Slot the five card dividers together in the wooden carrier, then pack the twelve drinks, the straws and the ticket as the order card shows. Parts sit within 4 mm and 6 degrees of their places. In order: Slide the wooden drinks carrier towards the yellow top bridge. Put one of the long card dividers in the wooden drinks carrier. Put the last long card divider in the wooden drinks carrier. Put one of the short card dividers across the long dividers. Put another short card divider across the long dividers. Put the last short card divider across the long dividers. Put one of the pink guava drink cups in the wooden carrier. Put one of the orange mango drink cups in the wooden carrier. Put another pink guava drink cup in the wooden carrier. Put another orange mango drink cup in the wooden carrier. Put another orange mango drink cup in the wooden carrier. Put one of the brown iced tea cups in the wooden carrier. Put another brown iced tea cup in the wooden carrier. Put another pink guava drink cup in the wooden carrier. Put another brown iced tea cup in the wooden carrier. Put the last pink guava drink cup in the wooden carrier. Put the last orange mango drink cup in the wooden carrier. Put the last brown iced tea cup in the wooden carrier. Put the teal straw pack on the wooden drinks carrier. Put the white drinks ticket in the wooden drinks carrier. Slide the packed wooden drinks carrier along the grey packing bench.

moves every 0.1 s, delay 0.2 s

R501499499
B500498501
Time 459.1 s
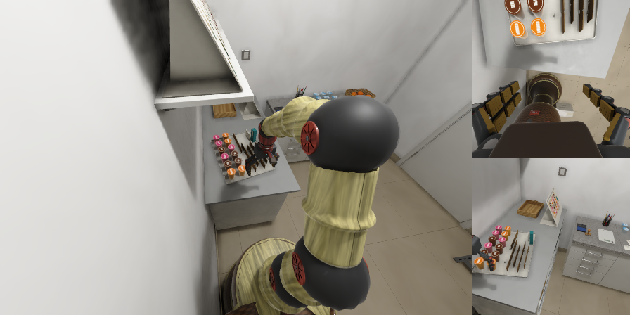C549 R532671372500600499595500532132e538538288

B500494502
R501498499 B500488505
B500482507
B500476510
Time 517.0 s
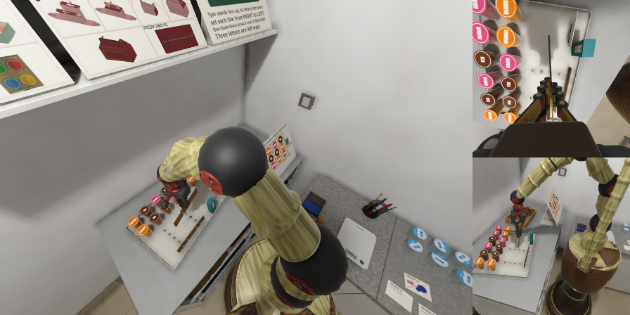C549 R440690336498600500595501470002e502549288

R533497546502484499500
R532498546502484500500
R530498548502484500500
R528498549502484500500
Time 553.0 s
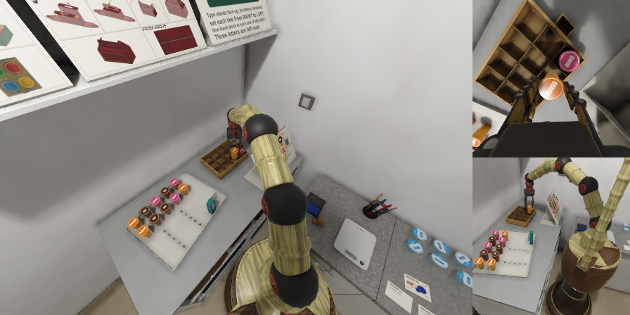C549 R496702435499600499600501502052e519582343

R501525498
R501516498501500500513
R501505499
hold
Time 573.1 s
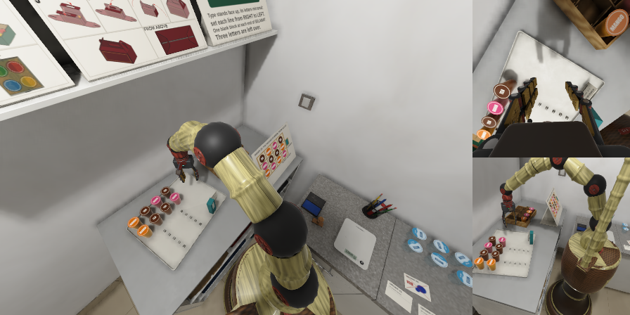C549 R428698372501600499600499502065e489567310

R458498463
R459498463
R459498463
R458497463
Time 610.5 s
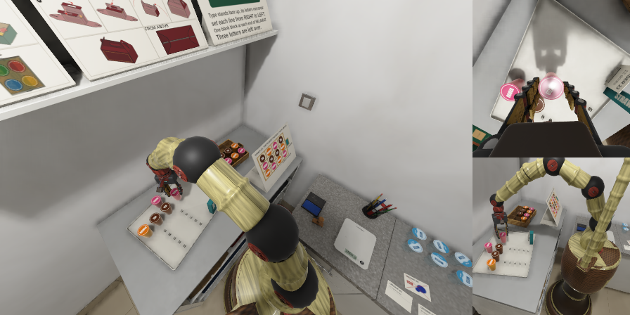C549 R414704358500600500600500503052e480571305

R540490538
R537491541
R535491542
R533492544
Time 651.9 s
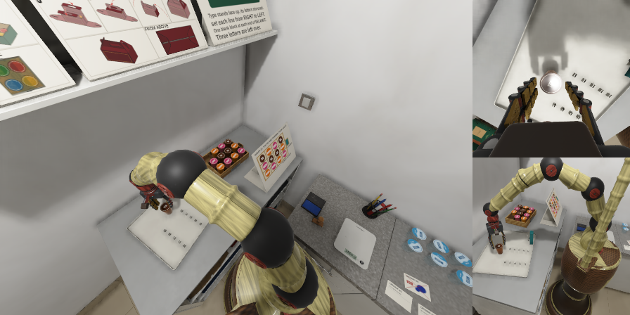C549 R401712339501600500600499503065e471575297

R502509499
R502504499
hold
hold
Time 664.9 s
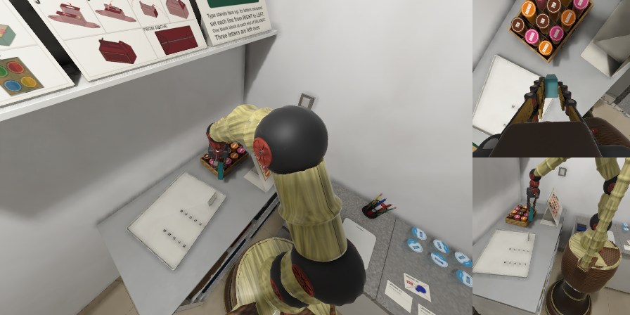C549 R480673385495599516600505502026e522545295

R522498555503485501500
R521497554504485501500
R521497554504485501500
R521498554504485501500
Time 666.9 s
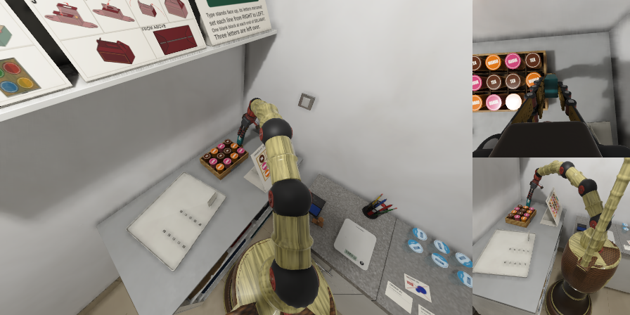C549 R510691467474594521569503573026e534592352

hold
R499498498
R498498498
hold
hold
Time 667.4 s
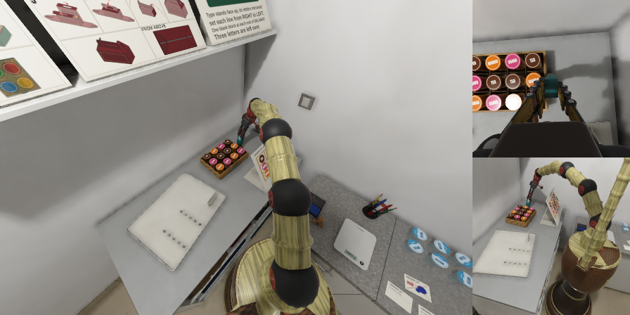C549 R510691467474594520569503573026e534593352

hold
R498502498
R497506498
R497508497
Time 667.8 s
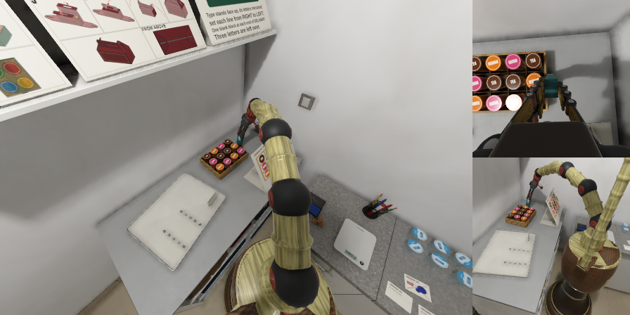C549 R509692467474594521569503573026e534593352

R498506496
R500504495
R500503496
R500504497
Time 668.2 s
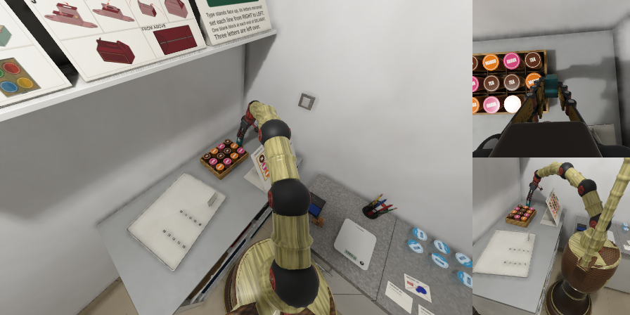C549 R509695466475594521569502572026e534593351

R499506497499500499500
R496508500497500496500
R492510503495500493500
R491514504494500492500
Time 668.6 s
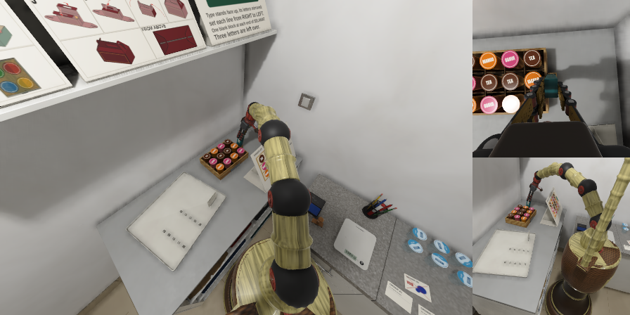C549 R509698466476595521569502572026e533594352

R492516503495500493500
R495512501497500495500
R497507499
R499502498
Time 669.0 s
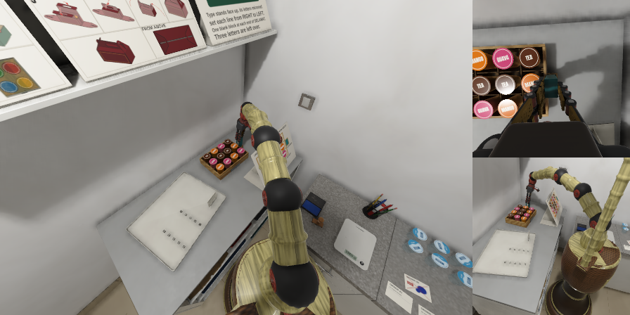C549 R506704468487598513569500573026e528605357

hold
R500500498500500500500
hold
hold
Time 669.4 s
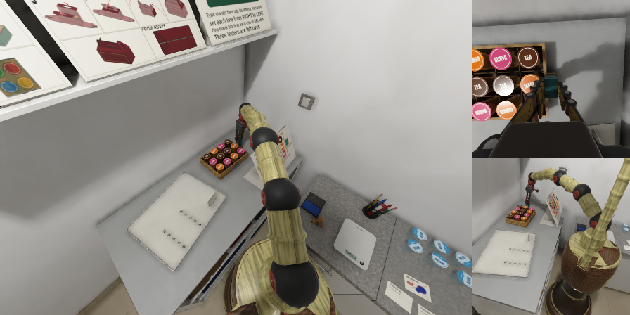C549 R505705469488598513569499573026e527608358

R499500498500500500514
hold
hold
hold
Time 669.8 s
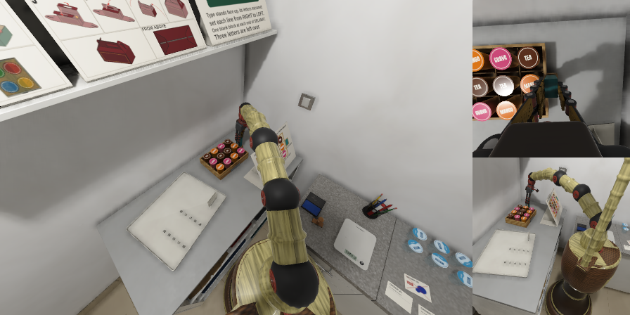C549 R505705469488598513569499573026e527608358

hold
hold
R501497498
hold
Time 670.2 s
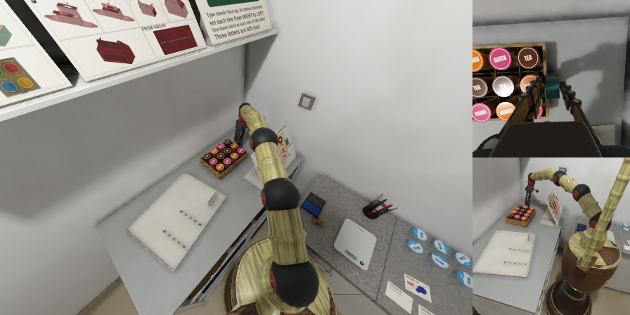C549 R505706468488598512569499573040e527608358

hold
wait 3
R500497498
R501497498
hold
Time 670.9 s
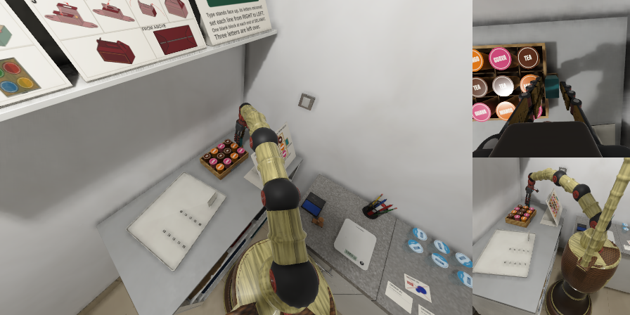C549 R505706468488598513569499573040e527608358

hold
hold
R500490497
R499481497500500500481
R499467495500499500500
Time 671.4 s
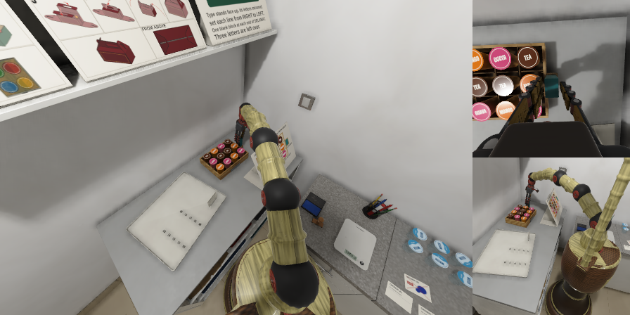C549 R506706468488598512569499573040e527608358

R497463490500497499500
R493471479501491498500
R488488466501485497500
R485499458500482496500
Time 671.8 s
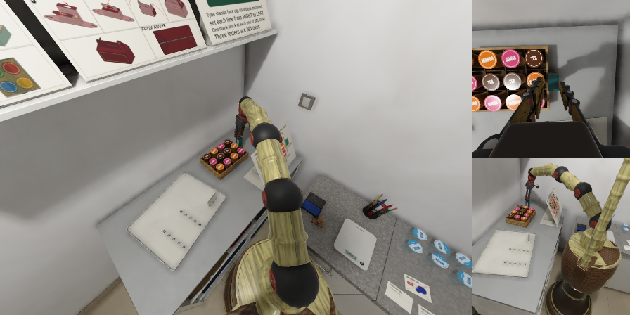C549 R505693466488598513566498575032e527601355

R484500457500482496500
R484500457500481497500
R484500456500481497500
R485500457500481497500
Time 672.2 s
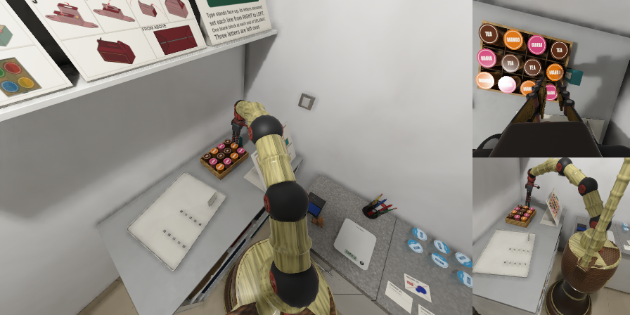C549 R499693450490599511546494589021e524586346

R484500457499481496500
R485500457499481497500
R485501457499481497500
R486501456499481497500
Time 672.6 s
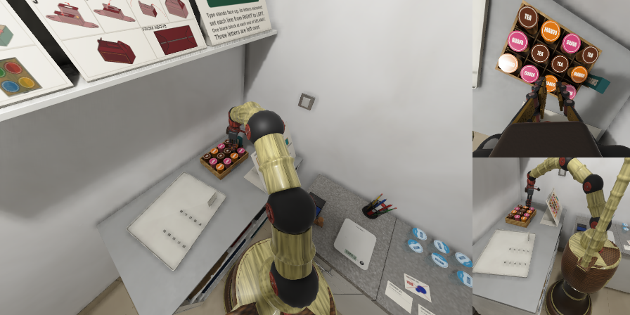C549 R492693433492599509519493598021e521575337

R485500457499481497500
R485500457499481498500
R485500457499481498500
R485501457499481497500
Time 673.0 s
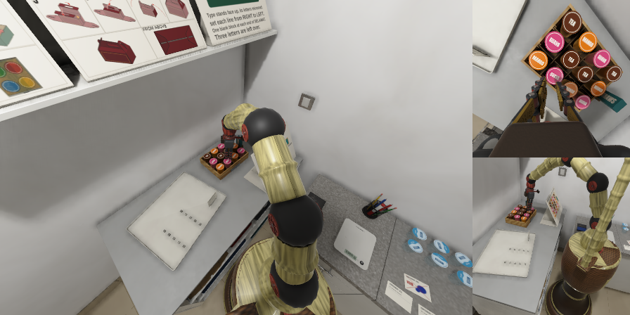C549 R485694413494600507488493599021e518566325

R485500457499481497500
R485501457499481498500
R486500458499482498500
R487501457498481498500
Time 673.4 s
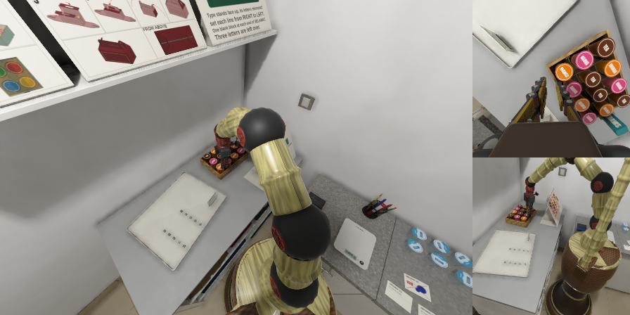C549 R479695398496600505465494593021e515562318

R486500458498481498500
R485502457498481499500
R485503457498481499500
R485505457498481499500
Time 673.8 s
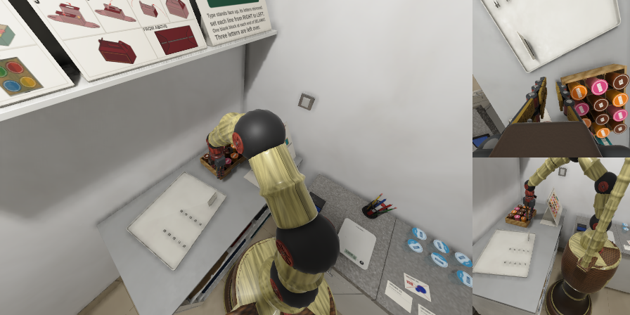C549 R473696381498600503441496581021e513557309

R486508458499481499500
R487516461498483499500
R489521466498485499500
R493522478499490499500
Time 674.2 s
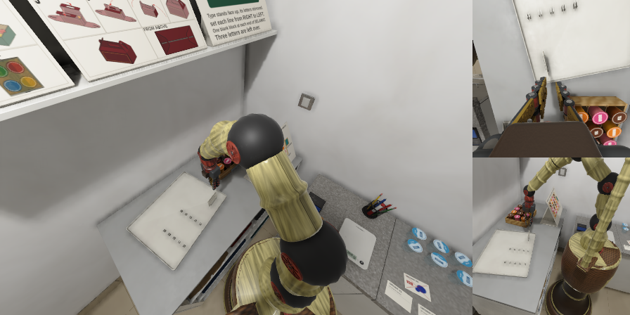C549 R466701362500600501420499559021e509555301

R497518489499495500500
R500509496
hold
R502498499
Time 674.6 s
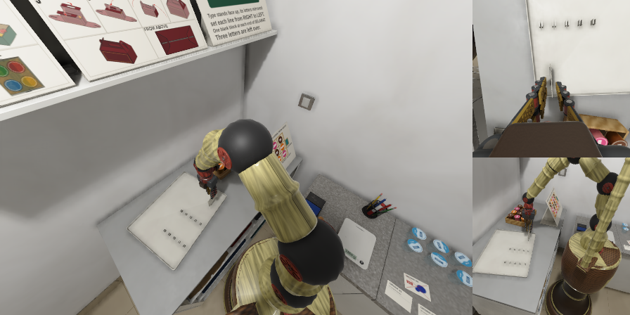C549 R464708356501600499414501551021e505558302

hold
hold
hold
R501499501
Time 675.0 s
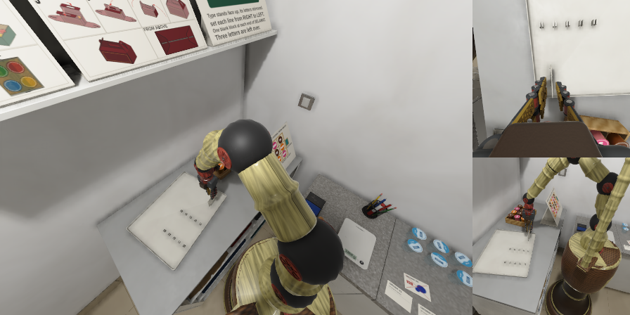C549 R464708356500600499414501552021e505558302

R502499501
hold
hold
hold
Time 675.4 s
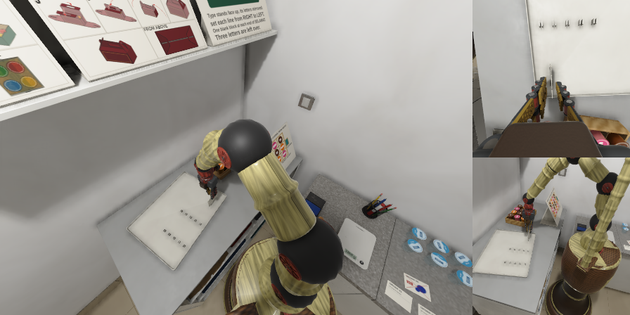C549 R464709356501600499414501552021e505558302

R502502499501500501500
R503507499
R504512498
R502514499
R501513499
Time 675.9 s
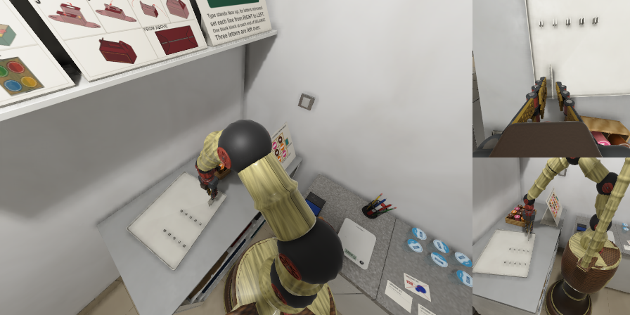C549 R465711356500600500414500552021e505559303

R501510500501499500500
hold
R502500499
hold
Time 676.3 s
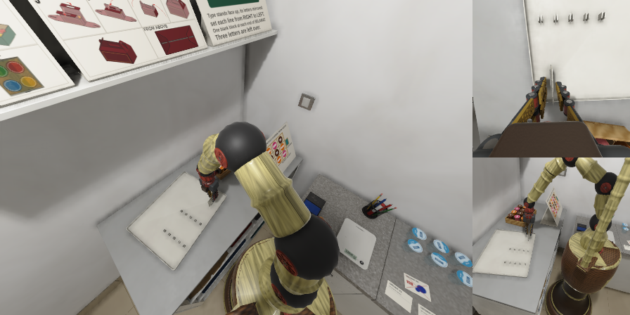C549 R465717356500600500414500551021e503562305

R501499499500501500479
hold
R501498500500500500500
hold
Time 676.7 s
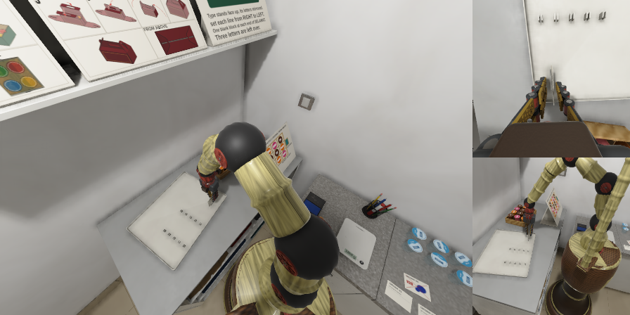C549 R465717356500600500414500552021e503562306

hold
hold
R501499499
hold
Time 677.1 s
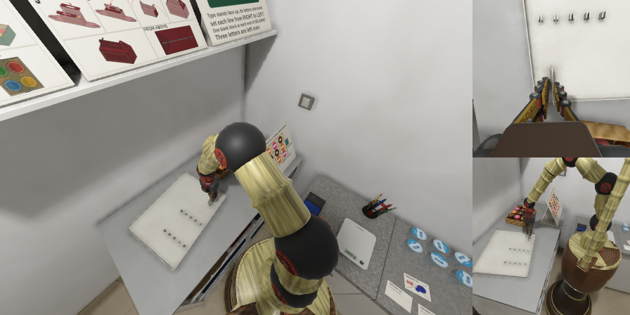C549 R465716356500600500414500551008e503562305

hold
hold
hold
hold
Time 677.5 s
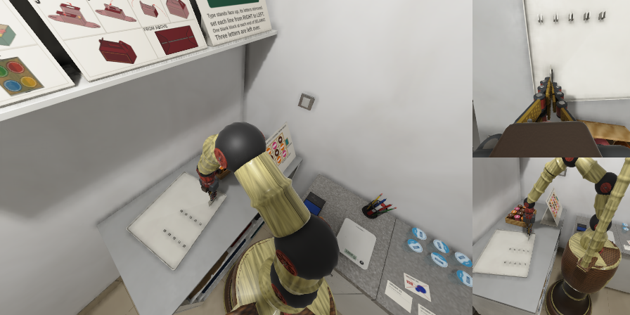C549 R465716356500600501414500551000e503562305

R501494499
R501490499
R502486500
R503485502
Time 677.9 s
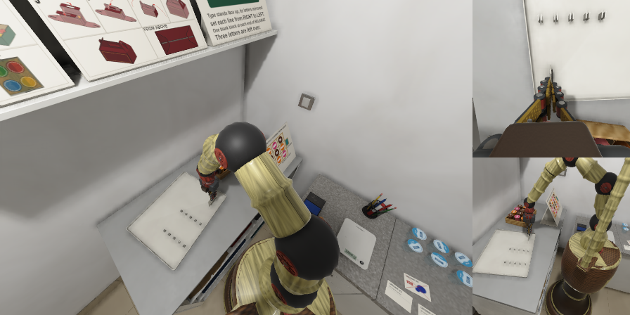C549 R465715356500600501414500551000e503562305

R508482512500501500500
R514480523501502500500
R520481536502504499500
R525484544503505499500
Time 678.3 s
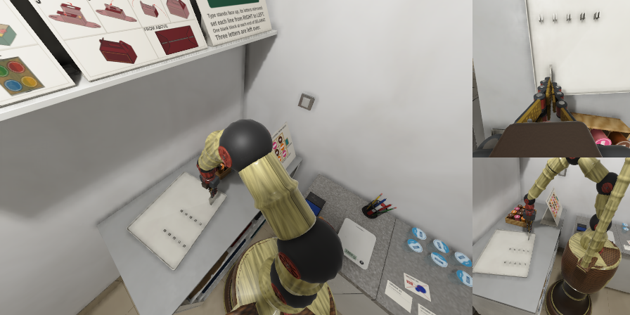C549 R467709359500600501415500552000e506559304

R527486548503505499500
R528488549503505498500
R528490549503505498500
R528490549504505499500
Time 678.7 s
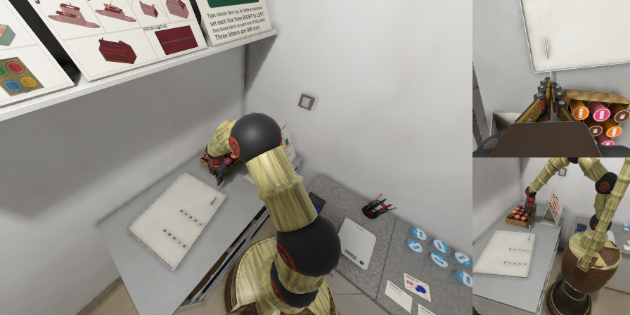C549 R476704377501600503418499557000e511559308

R528492549504505499500
R528492549504505499500
R528493549504505499500
R527495548504505499500
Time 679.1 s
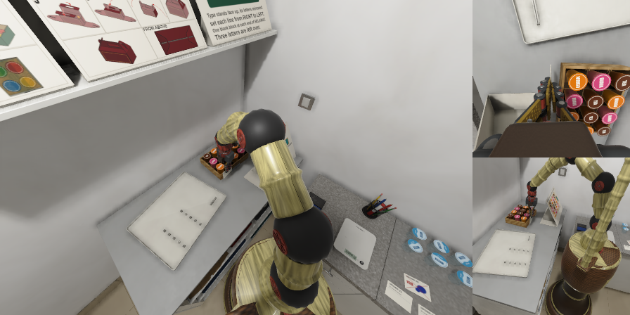C549 R488700400503600507423497564000e516563319

R523503541503504499500
R518513532503503499500
R511519518
R504518506
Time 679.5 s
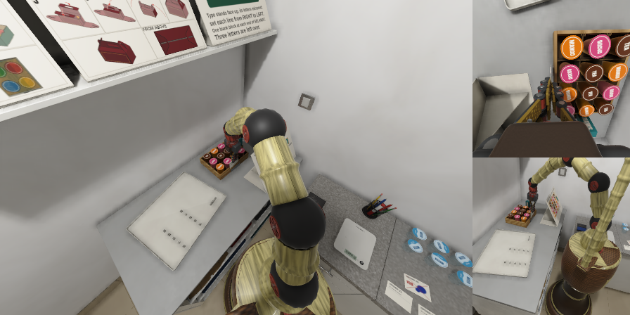C549 R497702417504599510427496568000e519569328

R500510499
hold
hold
R501499499500501500500
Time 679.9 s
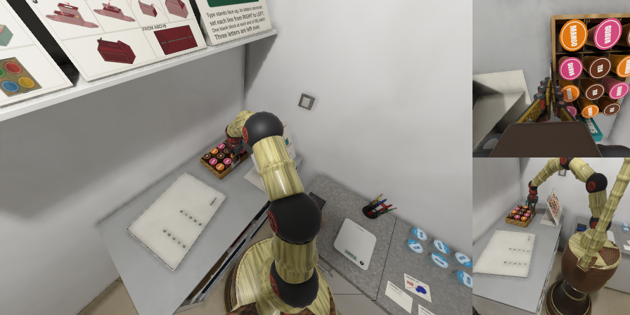C549 R499707419505599512427495568000e519572330

hold
hold
R499500500
R498502501
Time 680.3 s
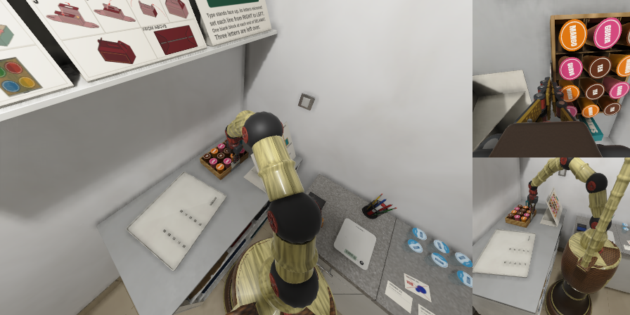C549 R498707419505599512428495569000e519572331

R499504501
R499505500
R500505499
R500506498
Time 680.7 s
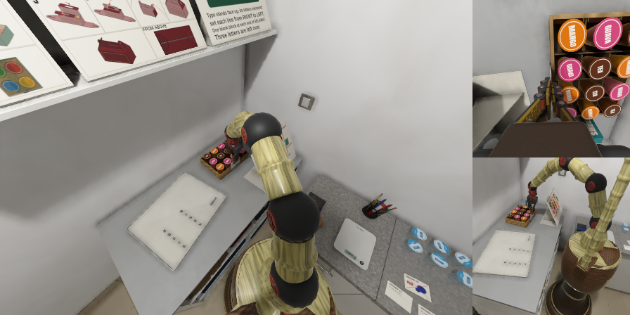C549 R498709419505599511428496569000e518574332

R500506498
R500507498
R501506501496500502500
R502508503492500503500
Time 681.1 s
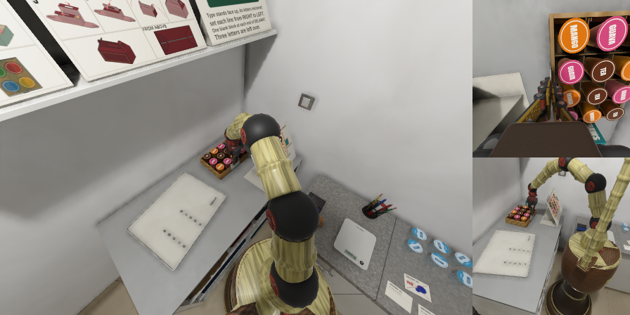C549 R497712419505599512428495569000e517575333

R503508504490500503500
R503508503491500502500
R502503501
hold
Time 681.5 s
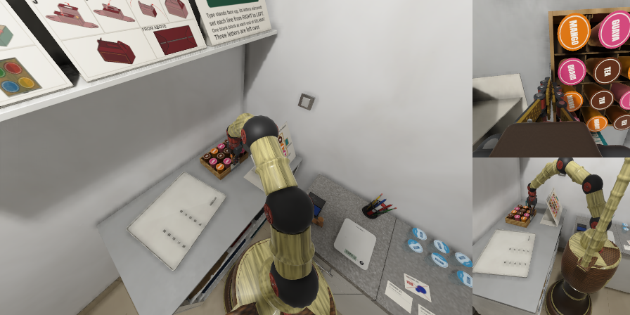C549 R498715421501600499428502569000e518582339

hold
hold
R501502499499500500510
R501502499499500500508
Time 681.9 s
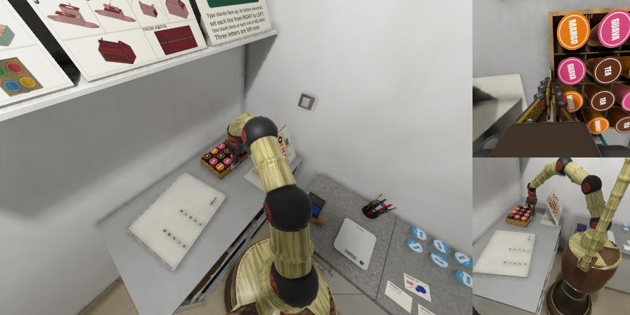C549 R498715422502600499428502569000e518582340

hold
hold
hold
hold
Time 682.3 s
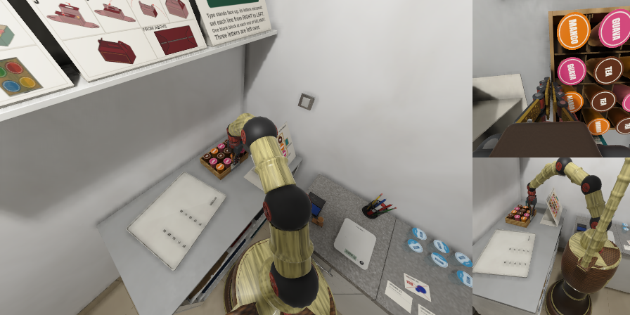C549 R498717421502600498428503569011e518583341

hold
hold
hold
hold
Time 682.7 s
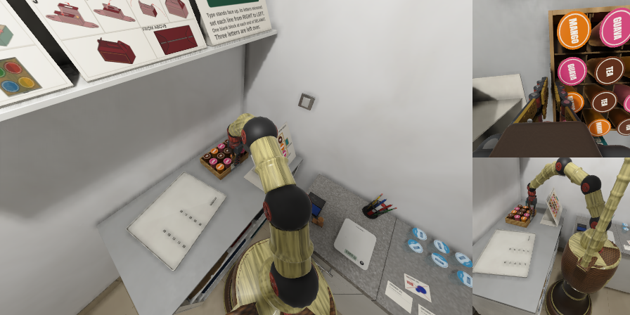C549 R498716421502600498428503569014e518583340

hold
R501490499
R499480498501500501540
R490467497501501501540
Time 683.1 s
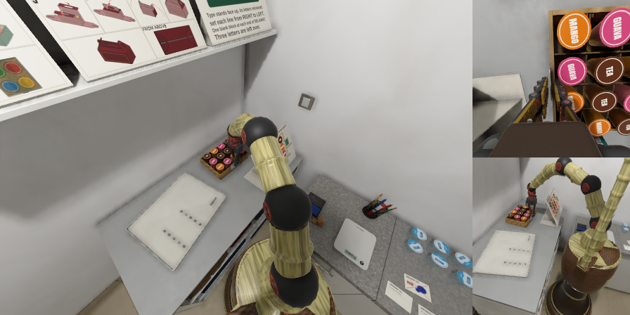C549 R498715421502600498428503569014e519582340

R479462493500501500540
R463469490500502500540
R452484487500502500540
R445498485500502500540
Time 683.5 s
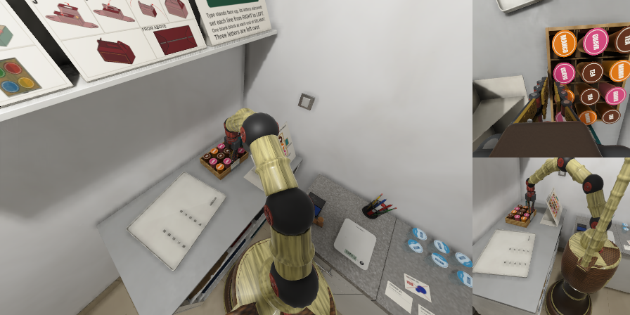C549 R490702419501600499429501570018e515575334

R444505486500503501540
R445509485500503501540
R447510485500502501540
R450513486501502501540
